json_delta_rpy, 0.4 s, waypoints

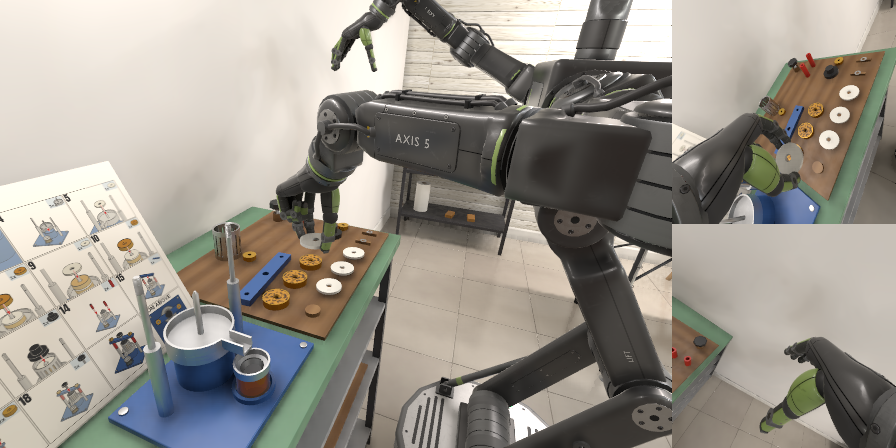R 547 -221 415, 0 0 -100, 100 0 0, 96, tips 15 -12 123, 21 106 124, 4 106 125, -13 107 122, -28 104 102. L 406 345 162, 0 0 -100, -82 57 0, 43, tips 15 -15 124, 24 -73 126, 6 -73 125, -10 -40 58, -21 -40 53. Base. Camera 193 816 416, 32 -85 -41, -93 -37 4

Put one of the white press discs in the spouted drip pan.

{"right": {"position": {"x": 0.2, "y": 0.3, "z": -0.1}}, "left": {"position": {"x": 46.2, "y": 42.8, "z": 62.8}, "rotation": {"roll": -0.1, "pitch": 0.0, "yaw": 8.4}, "grip": 0.29, "thumb": {"thumb_x": 0.5, "thumb_y": -13.4, "thumb_z": -1.7}, "index": {"index_x": -0.9, "index_y": 7.6, "index_z": -1.2}, "middle": {"middle_x": 0.0, "middle_y": 6.2, "middle_z": -1.7}, "ring": {"ring_x": 0.2, "ring_y": -1.5, "ring_z": -1.5}, "little": {"little_x": 0.3, "little_y": -0.7, "little_z": -0.9}}}
